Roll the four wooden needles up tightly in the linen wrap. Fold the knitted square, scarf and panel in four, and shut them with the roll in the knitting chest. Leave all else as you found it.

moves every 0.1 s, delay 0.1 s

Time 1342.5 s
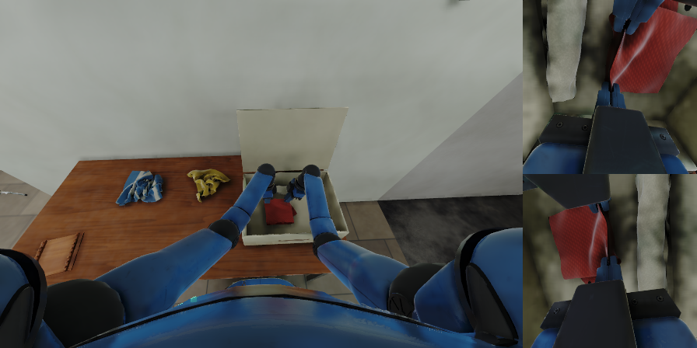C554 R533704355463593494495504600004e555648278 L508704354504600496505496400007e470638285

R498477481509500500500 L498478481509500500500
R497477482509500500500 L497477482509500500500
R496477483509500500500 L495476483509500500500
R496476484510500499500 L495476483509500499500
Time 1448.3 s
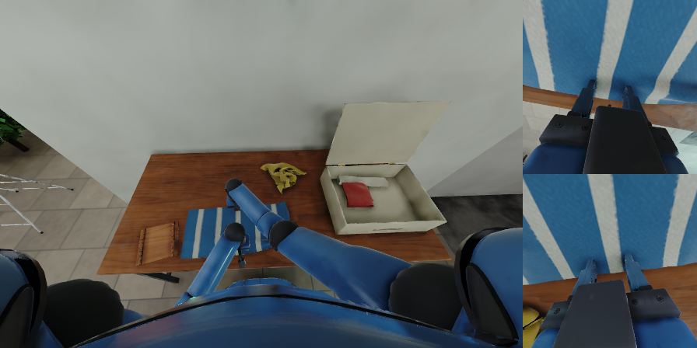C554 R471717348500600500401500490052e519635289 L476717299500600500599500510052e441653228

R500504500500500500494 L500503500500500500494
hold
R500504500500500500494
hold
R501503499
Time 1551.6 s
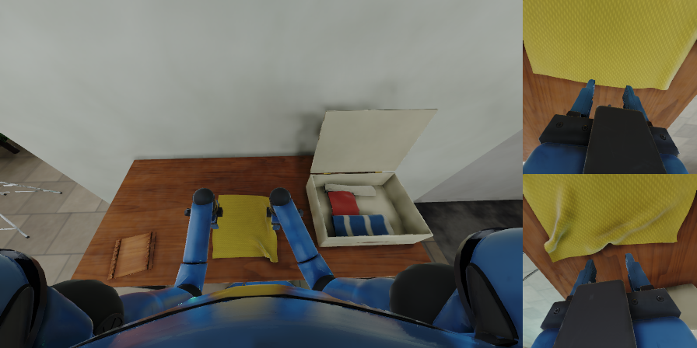C554 R517698325500600500503500600056e550654253 L447703327500600500501500400053e447654247

hold
hold
R500500500
hold
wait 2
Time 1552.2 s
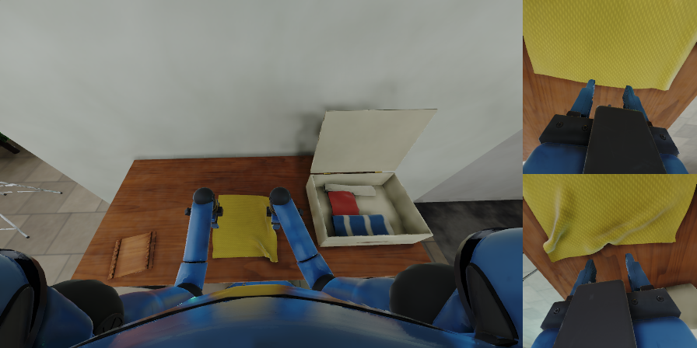C554 R517698325500600500503500600056e550654253 L447703327500600500501500400053e447654247

R498505500 L499503501499501500500
R496511500500501500500 L499508502499502500500
R493517502 L499514503500502500500
R491522503500501500500 L499517504501502500500
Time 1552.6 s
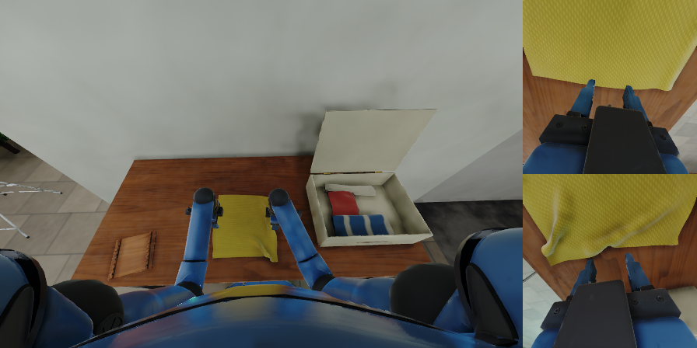C554 R516703325500600500504500600056e550654254 L447706328500600500499500400053e446654249

R491524502500501500500 L498518505500503500500
R491523502500501501500 L498518505500503500500
R493519501500501501500 L499514504500502500500
R495514501500501500500 L500510502
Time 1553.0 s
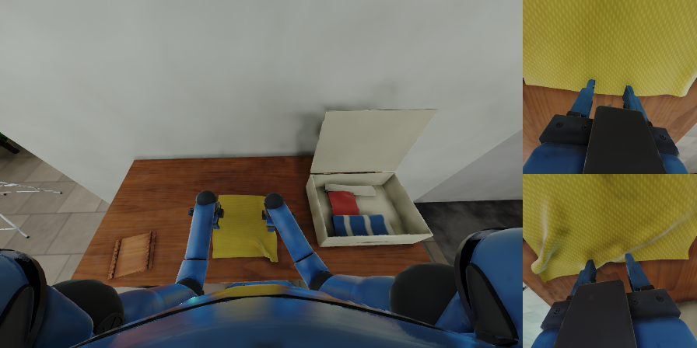C554 R512713326500600500506500600056e549654255 L446714330500600499495499400053e447654250

R497509500 L500508501501501500500
R499506500500500500497 L500507500
R500505500 L500505499
R500504500 L500503500
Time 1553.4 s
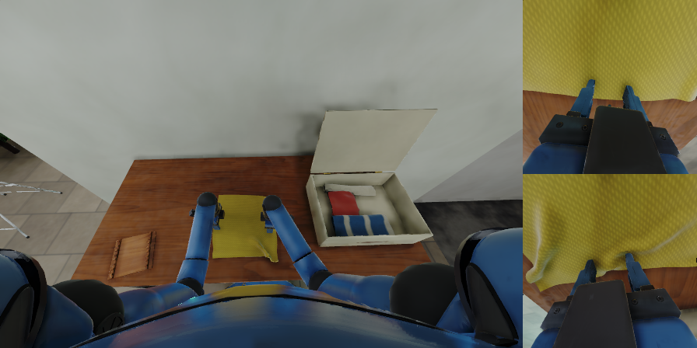C554 R511716327500600500506500600056e548653256 L446717330500600500494500400053e446654250

R500502500500500500496 L500502500
R500501500
L500501500
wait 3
R500500500500500500503
R500500501
hold
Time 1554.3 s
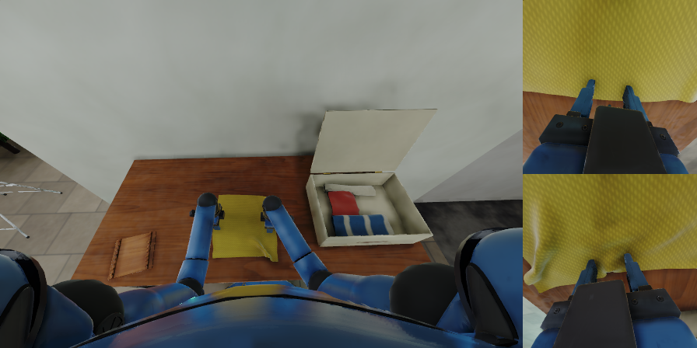C554 R511717327500600500506500600052e548653256 L446717330500600500494500400053e446654250

hold
R500500500500500500497
hold
hold
R500500500500500500509
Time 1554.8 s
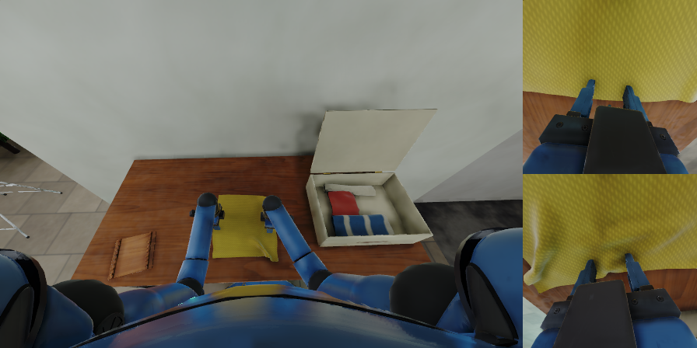C554 R511717327500600500506500600052e548653256 L446717330500600500494500400053e446654250

hold
hold
R500501500 L500502500
hold
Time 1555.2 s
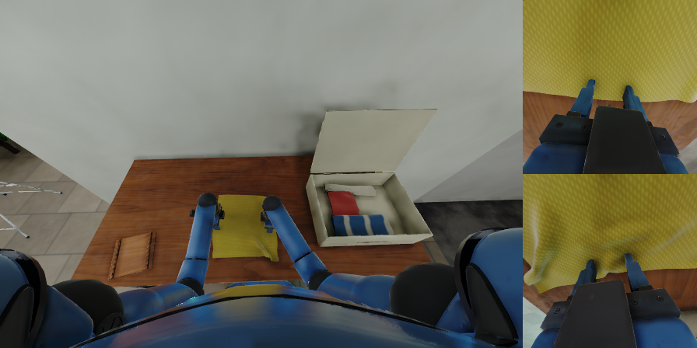C554 R511717327500600500506500600054e548653256 L446717330500600500494500400053e446654250

R500502500 L500503500
hold
R500502500 L500503500
hold
R500502500500500500495 L500504500499500500495
R500503500
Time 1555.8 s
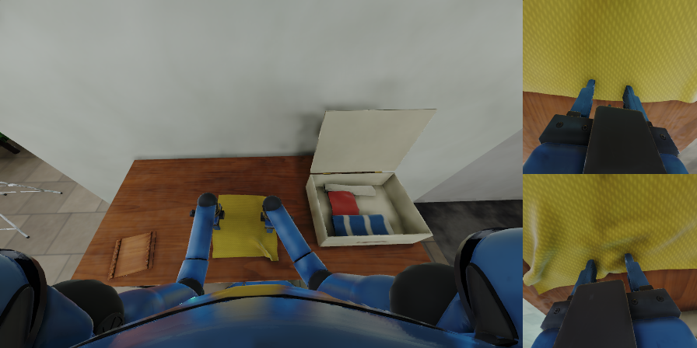C554 R511717327500600500506500600054e548653256 L446717331500600500494500400053e446654251

R500503500500500500495 L500504500500500500500
hold
hold
hold
R500503500500500500494 L500504500500500500494
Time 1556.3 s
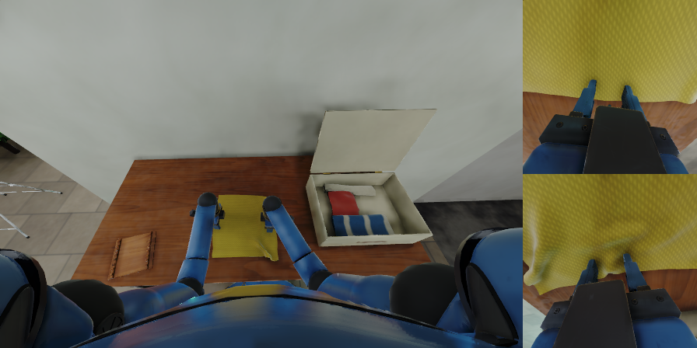C554 R511717327500600500506500600049e548653256 L446717331500600500494500400049e446654251

hold
hold
L500503499
R500502501499500500495 L500503499499500500495
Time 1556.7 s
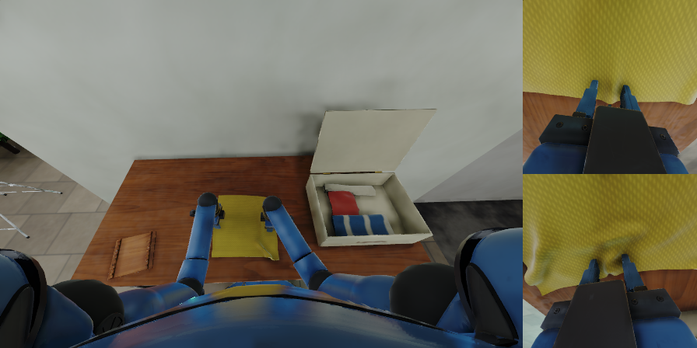C554 R511717327500600501506499600043e548653256 L446717331500600501494501400043e446654251

L500504499
R500503500 L500504500
R500503500
R500503500500500500495 L500504500500500500495
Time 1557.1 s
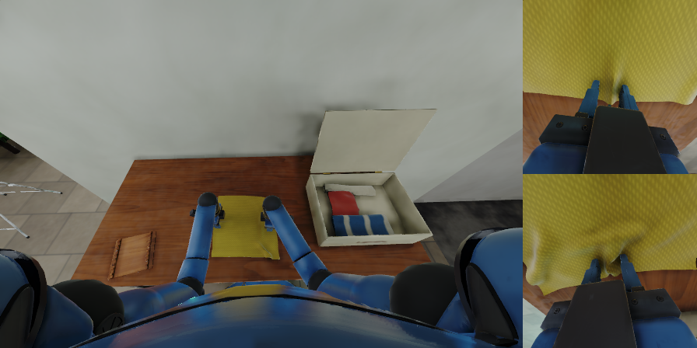C554 R511717327500600500506500600038e548653257 L446717331500600500494500400038e446654251

hold
hold
hold
R500503500500500500495 L500504499500500500495
hold
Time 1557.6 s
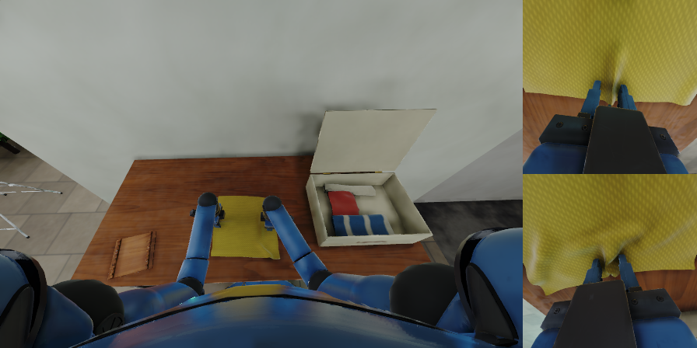C554 R511717327500600500506500600029e548653256 L446717331500600501494501400029e446654251

R500504500
hold
R500503500500500500494 L499504499499500500494
hold
hold
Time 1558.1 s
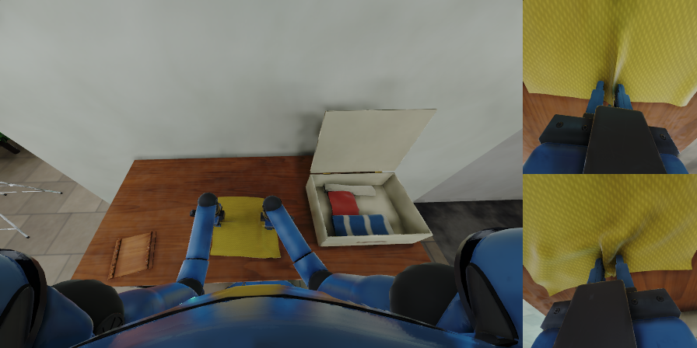C554 R511717327500600501506499600023e548653256 L446717331500600500494500400023e446654251

hold
R500503500499500500495 L500503500500500500495
hold
hold
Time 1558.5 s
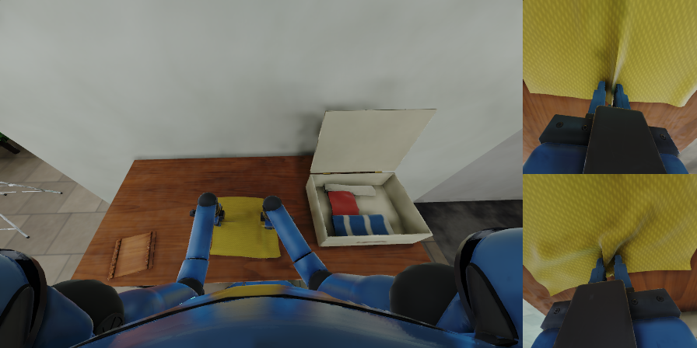C554 R511717327500600500506500600019e548653256 L446717331500600501494501400019e446654251

L500504499
R500503500500500500494 L500504499499500500494
hold
hold
hold
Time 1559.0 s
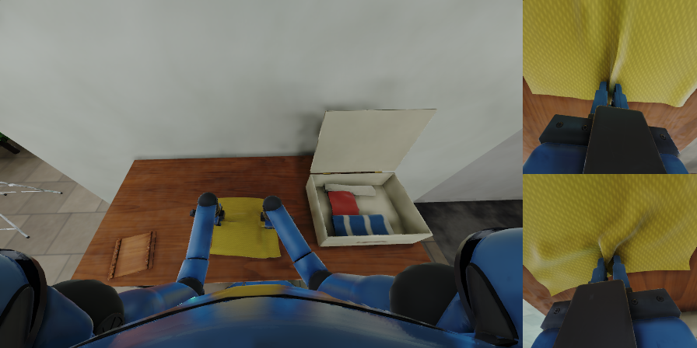C554 R511717327499600500506500600015e548653256 L446717331500600500494500400014e446654251

R500503500500500500494 L500504500500500500495
hold
hold
hold
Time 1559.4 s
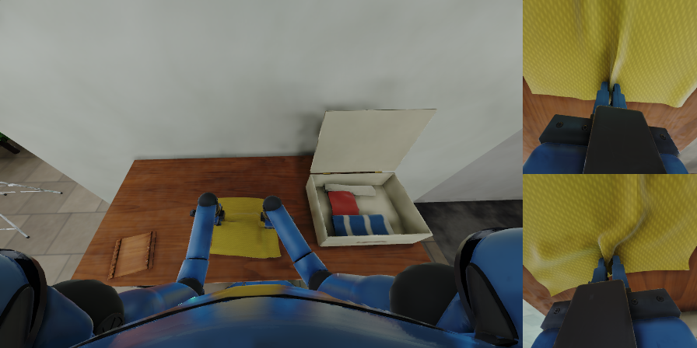C554 R511717327499600501506499600013e548653256 L446717331500600500494500400010e446654251

R500504500499500500493 L499504500500500500495
R500503500499500500493 L499504500500500500495
R501503500500500499495
R501503500500500499495
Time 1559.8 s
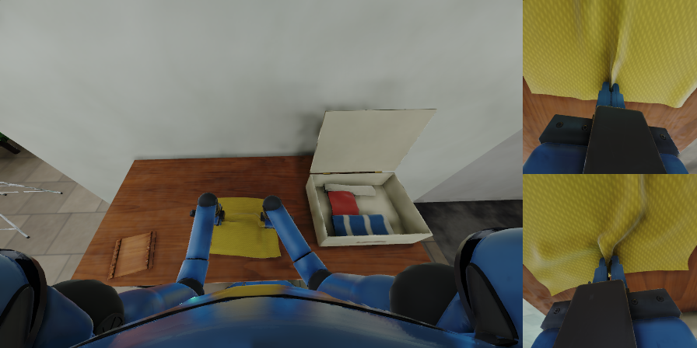C554 R511717327500600500506500600010e548653257 L446717331500600501494501400005e446654251

R500504500500500500495
hold
R501503500
hold
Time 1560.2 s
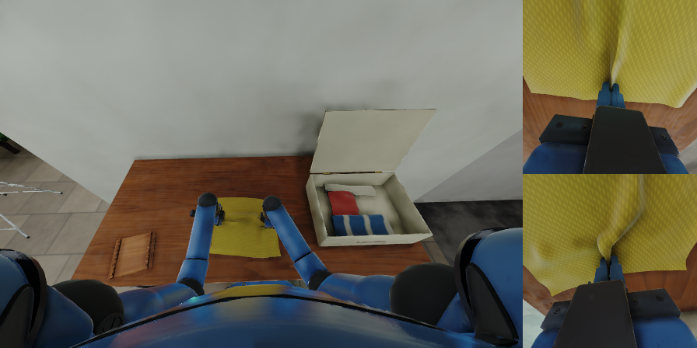C554 R511717327499600501506499600007e548653256 L446717331500600501494501400005e446654251

hold
L500505500
hold
R500504500 L499504500
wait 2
R501500500 L499500500
R501495500 L499495500
R500488500501500500500 L499488501501500500500
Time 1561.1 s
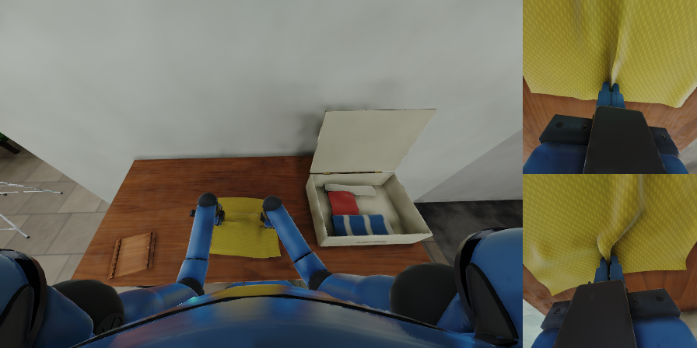C554 R511717327500600500506500600007e548653256 L446717330500600501494501400005e446654250

R500482499502500500500 L500482501502500500500
R500478498503501500500 L500478500502500500500
R501476498503501500500 L500476500503500500500
R501475499503501500500 L500475501503501500500
